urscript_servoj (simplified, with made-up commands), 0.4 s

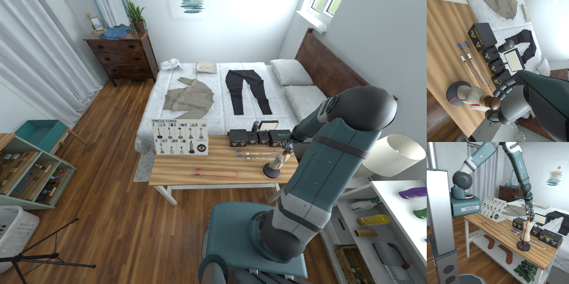R joints 22 34 115 6 -45, 516 -200 304, -22 -37 -90, 92 23 -32, 36, tips 15 21 124, 21 72 125, 4 72 125. Torso joints 817. Base. Head 7 55. Camera 12 182 1019, 58 7 -81, 12 -99 0
servoj([0.3872, 0.5995, 2.0125, 0.1077, -0.7789])
rq_move(161)
set_thumb([0.015, 0.021, 0.124])
set_index([0.021, 0.072, 0.125])
set_middle([0.004, 0.072, 0.125])
set_torso([0.817])
set_base([0.000, 0.000, 0.0000])
set_head([0.1218, 0.9520])

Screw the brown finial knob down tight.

servoj([0.3455, 0.6252, 1.9517, 0.3171, -1.6194])
rq_move(159)
set_base([0.000, 0.000, -0.0004])
